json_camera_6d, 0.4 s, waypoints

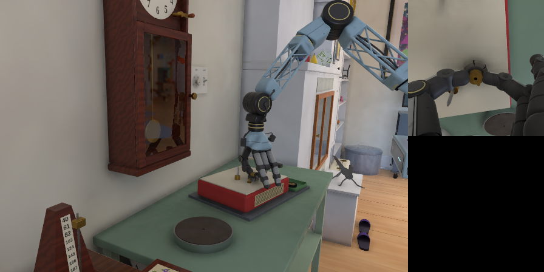R 191 151 1189, -2 98 19, 52 17 -84, 18, tips 0 -22 158, 30 100 174, 0 19 160, -30 107 171. Camera 1220, 2 -98 -19
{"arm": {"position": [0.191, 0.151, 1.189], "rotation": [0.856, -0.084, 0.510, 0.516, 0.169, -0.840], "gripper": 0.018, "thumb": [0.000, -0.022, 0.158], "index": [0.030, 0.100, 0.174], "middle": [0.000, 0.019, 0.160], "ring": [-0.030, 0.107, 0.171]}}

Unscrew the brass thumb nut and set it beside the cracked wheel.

{"arm": {"position": [0.192, 0.151, 1.189], "rotation": [0.648, -0.133, 0.750, 0.762, 0.131, -0.635], "gripper": 0.019, "thumb": [0.000, -0.023, 0.157], "index": [0.030, 0.102, 0.173], "middle": [0.000, 0.020, 0.160], "ring": [-0.030, 0.108, 0.170]}}
